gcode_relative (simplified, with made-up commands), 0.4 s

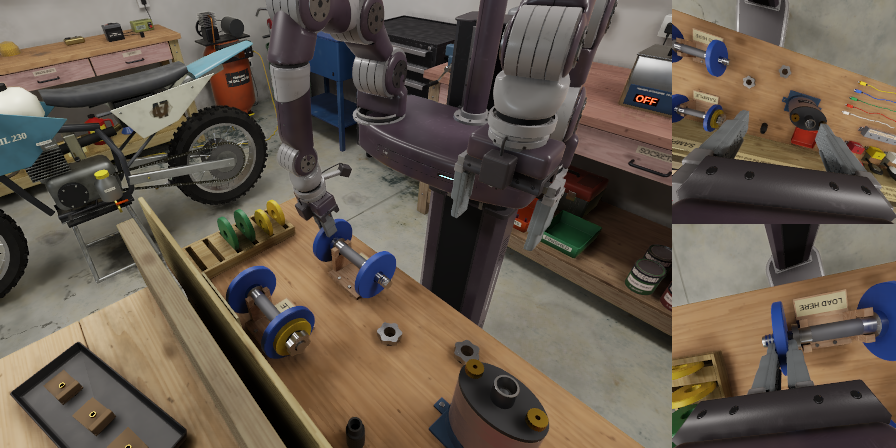R 297 -150 960, -27 3 -96, 11 99 0, 14. L 352 252 1221, 0 0 -100, 0 100 0, 94. Base. Camera 785 401 1554, -54 -57 -62, -70 71 -5

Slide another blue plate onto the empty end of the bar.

T1 G91 G1 X0.6 Y6.5 Z-0.8 A0.0 B0.0 C0.0 S0.3
